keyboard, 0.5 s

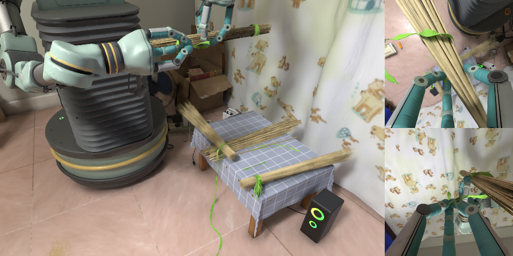R -18 149 553, 87 1 50, -38 -63 68, 0, tips 0 -6 147, 6 3 148, -4 3 147. L 40 163 675, -18 98 6, -47 -14 87, 28, tips 0 41 147, 8 -10 147, -8 -10 147. Camera 834, -1 56 83, 100 2 0

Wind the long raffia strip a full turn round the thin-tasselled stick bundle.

R> d1 f60 w30 i31 q1 j18 z55 L> x15
